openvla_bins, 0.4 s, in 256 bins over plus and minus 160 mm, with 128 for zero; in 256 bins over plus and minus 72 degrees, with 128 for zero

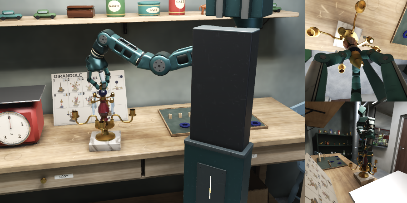R -234 -71 1558, 15 86 49, 98 -7 -16, 21, tips 0 -21 151, 15 9 152, -15 9 151. Base. Camera 761, -1 -94 -34

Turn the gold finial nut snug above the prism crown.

128 128 128 128 128 128 47 128 114 132 143 137 135 113 137 134 128 128 128
